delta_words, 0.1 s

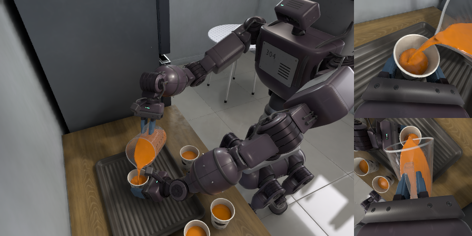R -106 577 604, -11 88 -47, -98 -1 21, 17. L -132 727 475, -87 35 34, 36 0 93, 62. Camera 777, 0 65 76, 100 0 0

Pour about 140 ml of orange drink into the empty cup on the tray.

R right 2 down 3 away 10 tipnear 5 tipleft 1 close 17 L up 1 tipaway 0 close 1
